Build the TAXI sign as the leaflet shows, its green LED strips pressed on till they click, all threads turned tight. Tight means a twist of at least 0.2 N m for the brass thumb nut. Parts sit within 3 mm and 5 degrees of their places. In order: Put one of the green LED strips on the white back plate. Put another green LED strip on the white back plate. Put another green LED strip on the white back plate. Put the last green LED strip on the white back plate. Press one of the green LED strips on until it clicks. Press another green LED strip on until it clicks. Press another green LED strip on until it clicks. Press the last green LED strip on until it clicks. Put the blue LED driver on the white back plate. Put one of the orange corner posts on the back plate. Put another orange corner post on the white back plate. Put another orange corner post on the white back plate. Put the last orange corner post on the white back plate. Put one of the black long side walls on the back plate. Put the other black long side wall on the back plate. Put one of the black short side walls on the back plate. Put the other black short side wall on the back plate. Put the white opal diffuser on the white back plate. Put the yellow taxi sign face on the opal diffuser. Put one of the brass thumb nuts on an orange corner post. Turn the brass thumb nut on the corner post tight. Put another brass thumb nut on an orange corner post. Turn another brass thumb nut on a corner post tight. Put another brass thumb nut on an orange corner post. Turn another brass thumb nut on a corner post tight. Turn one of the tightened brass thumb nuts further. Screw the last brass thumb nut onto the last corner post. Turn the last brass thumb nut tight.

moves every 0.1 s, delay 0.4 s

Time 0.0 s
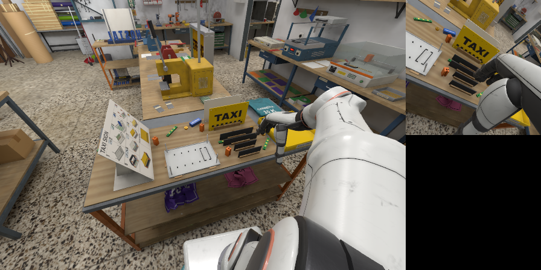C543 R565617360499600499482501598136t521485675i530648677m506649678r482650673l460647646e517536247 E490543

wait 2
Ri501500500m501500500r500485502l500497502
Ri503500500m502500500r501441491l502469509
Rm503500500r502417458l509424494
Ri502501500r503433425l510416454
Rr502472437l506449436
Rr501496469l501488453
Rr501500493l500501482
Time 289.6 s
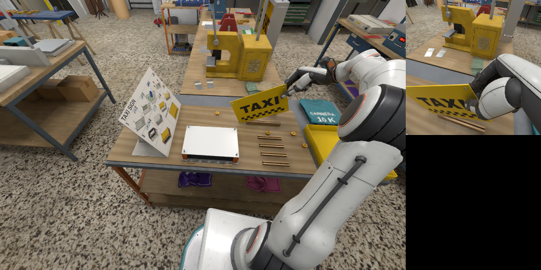C550 R595617412450587503508501600000t521555676i534574678m509575677r486560580l469559572e572545293 E511551

R497490499
hold
hold
hold
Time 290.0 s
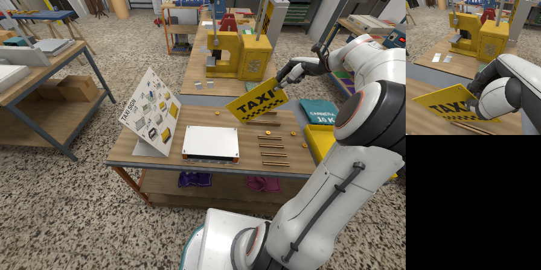C550 R584607413450587503507501600000t521555676i534574678m509575677r486560580l469559572e565541289 E511551

hold
hold
R500499499
hold
hold
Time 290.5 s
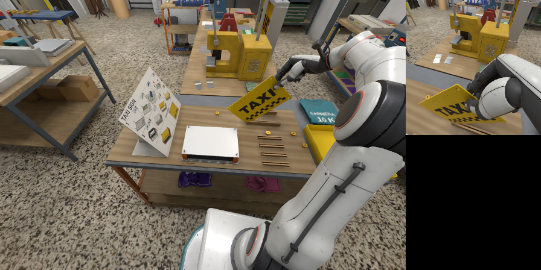C550 R584606413450586503507501600000t521555676i534574678m509575677r486560580l469559572e565541289 E511551

R493489498496502503500t503519493i497490496m499493497l500500501
R485479497492504505500t504524491i496488495m499491496
R478469495489505506500t504525491i496487495r500501500
R474467493487505507500l501500500
R472471491485506508500m499491496
R470478489484506509500
R469486487485505509500
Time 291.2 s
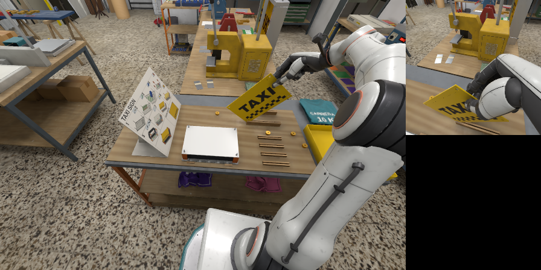C551 R580602412446584499510507599000t521555676i534574678m509575677r486560580l469559573e564541289 E511551

R468491486485505509500
R468494484485506509500
R469495484485506509500
R468496483484506510500
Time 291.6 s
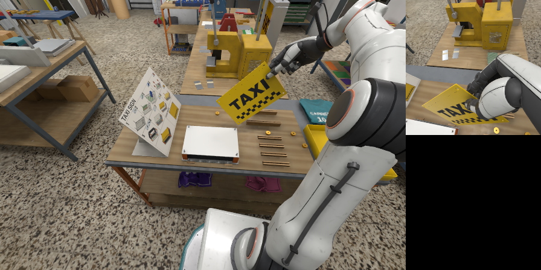C550 R568590408437576488517530594000t521556676i534574678m509575677r486561580l469559573e561540290 E511551

R468498483484505509500
R470500483484505509500
R474503484485505509500
R479509484485505509500
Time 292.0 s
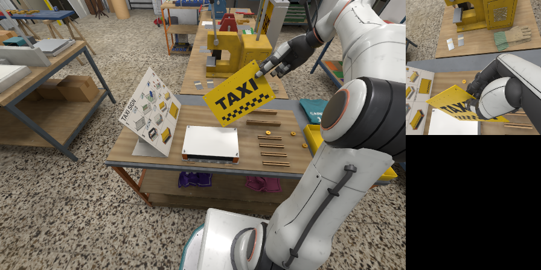C550 R554586401426564479521552583000t521556676i533574678m509575677r486561580l469559573e558539289 E511551

R484515484485505509500
R490521485485506510500
R495527486485506510500
R500532486485506509500
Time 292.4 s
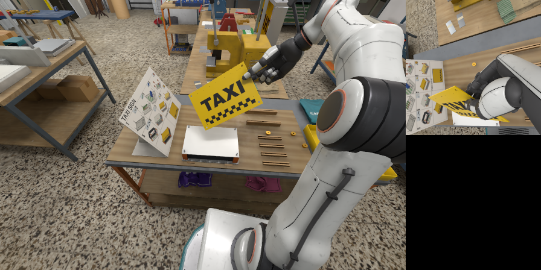C550 R540586394416548473520572566000t521555676i533574678m509575677r486561580l469559573e555538288 E511551

R504537486484506509500
R505538487485505509500
R505539487485505509500
R505539486485506509500
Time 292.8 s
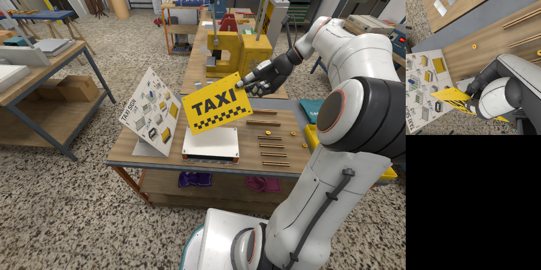C550 R534594388409530473515587547000t521555677i533574678m509575677r486561580l469559573e555538288 E511551

R505538486485506508500
R505537488486505508500
R504537489487505507500
R503530491490504505500
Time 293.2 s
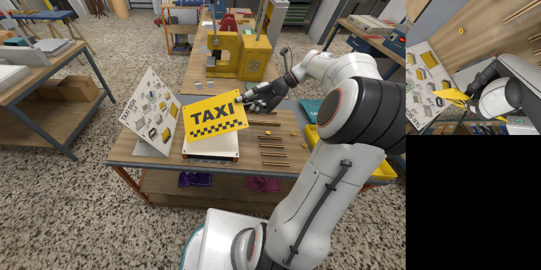C550 R536610383403512477506597524000t521555677i533574678m509575677r486561580l469559573e559541293 E511551

R502522493493502503500
R500519496495502502500
R500518498496502502500
R500516498497501502500
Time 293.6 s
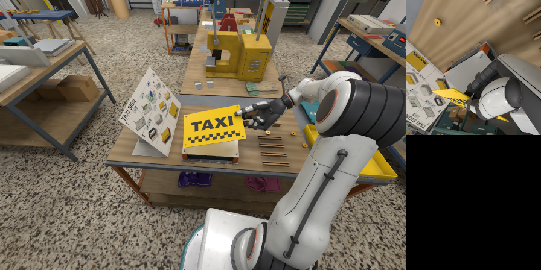C551 R538626378401496485495600502000t521555677i533574678m509575677r486561580l469559573e564546299 E511551

R500514498498501502500
R500509498
hold
Rt504526490r499501499
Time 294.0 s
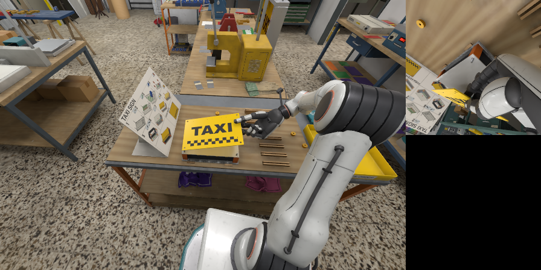C550 R538635377401491489491599494000t521555677i533574678m509575677r486561580l469559573e567550303 E511551

hold
hold
hold
hold
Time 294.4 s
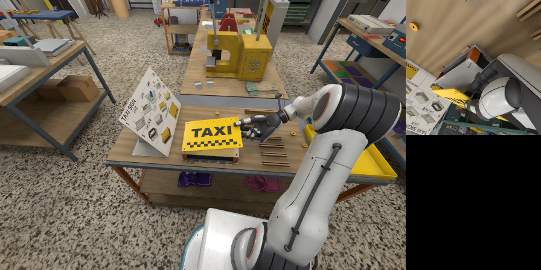C551 R538640376401489490490599492000t521555677i533574678m509575677r486561580l469559573e568552305 E511551

R499498499499501500500
R498497499498501498500
R498497499498502497500
R498498499499502498500
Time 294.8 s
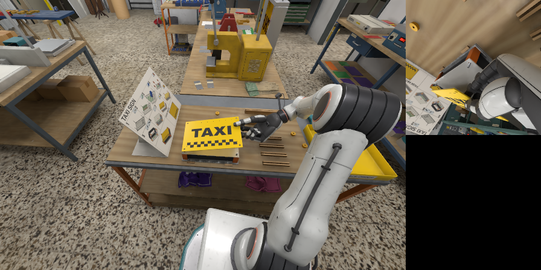C550 R538640376401489490490599492000t521555677i533574678m509575677r485561580l469559573e568552305 E511551

R498501498499501499500m499492497
R499504498
R500505499
R500505499
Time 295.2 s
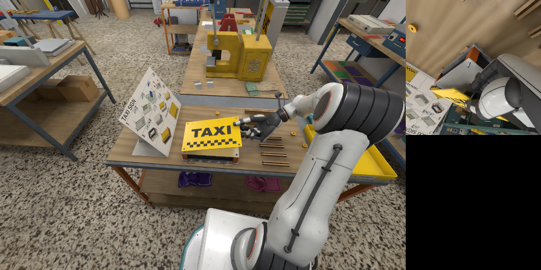C551 R538639377401493492493599490000t521555677i533574678m509575677r485561580l469559573e567550303 E511551

R500505499
R499505499
R500503499
hold
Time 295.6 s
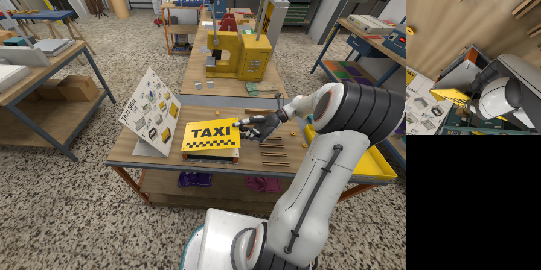C550 R537641376400494493495599489000t521555677i533574678m508575678r485561580l469559573e567550303 E511551

hold
hold
R501499499
R502499498
